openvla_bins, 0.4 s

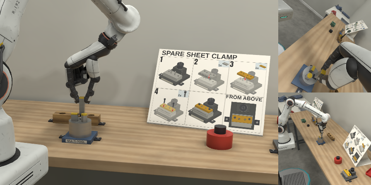R -189 16 1426, -3 97 23, -99 -6 13, 2, tips 21 49 176, 23 81 178, 9 64 89, -15 61 79, -32 60 72. Camera 479, 2 -97 -23

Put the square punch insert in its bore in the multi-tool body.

127 130 129 128 133 129 1 128 128 128 128 128 128 128 128 128 128 128 128 128 128 128
